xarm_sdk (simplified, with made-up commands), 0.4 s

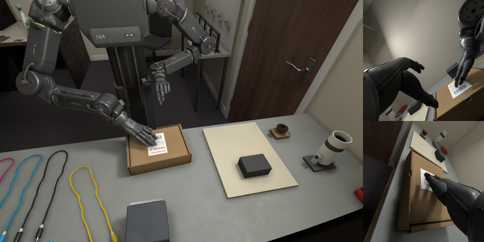R 397 31 51, 1 -1 -100, 44 90 0, 24, tips 46 87 63, 22 120 81, -5 126 88, -15 122 82, -34 103 71. L 302 147 170, 76 1 -65, -65 -1 -76, 79, tips 12 6 104, 20 -86 105, 5 -85 106, -8 -34 56, -18 -33 50. Base. Camera 948 115 650, -72 14 -68, 19 98 0
right.set_servo_cartesian([397.4, 30.7, 50.7, -179.8, 0.5, 153.9])
right.set_gripper_position(248)
right.move_thumb(46.4, 87.2, 62.9)
right.move_index(22.4, 120.4, 81.0)
right.move_middle(-4.7, 126.1, 88.1)
right.move_ring(-15.4, 121.9, 81.5)
right.move_little(-33.8, 103.4, 71.4)
left.set_servo_cartesian([301.7, 147.4, 169.9, -130.2, -0.2, -89.2])
left.set_gripper_position(838)
left.move_thumb(12.3, 6.3, 104.4)
left.move_index(20.0, -86.3, 105.2)
left.move_middle(5.1, -85.1, 105.7)
left.move_ring(-8.5, -33.9, 55.7)
left.move_little(-18.0, -33.0, 50.3)
base.move(0.0, 0.0, 0.0)

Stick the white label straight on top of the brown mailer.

right.set_servo_cartesian([384.0, 31.0, 66.0, -178.0, 0.1, 154.3])
right.set_gripper_position(235)
right.move_thumb(45.6, 87.6, 62.9)
right.move_index(22.5, 120.4, 80.9)
right.move_middle(7.3, 124.1, 90.7)
right.move_ring(-14.4, 121.5, 82.1)
right.move_little(-33.8, 103.3, 71.5)
left.set_servo_cartesian([303.8, 149.3, 169.0, -130.2, -0.3, -89.1])
left.set_gripper_position(850)
left.move_thumb(12.4, 10.8, 103.7)
left.move_index(19.8, -88.9, 104.5)
left.move_middle(5.0, -89.8, 105.0)
left.move_little(-17.8, -33.1, 50.4)
base.move(0.0, 0.2, 0.0)
